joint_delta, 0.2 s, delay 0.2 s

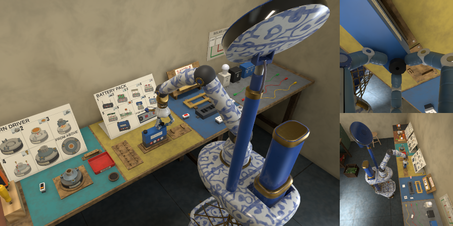R joints -35 31 -17 104 13 47 77, 491 167 117, 1 1 -100, 40 -92 -1, 30, tips 0 -24 132, 20 12 132, -19 11 132. Torso joints 530. Base. Camera -491 800 1138, 64 -45 -62, -57 -82 0

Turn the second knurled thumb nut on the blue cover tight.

R602490630497409497028504t500499500i502501500m498501500 B500500500
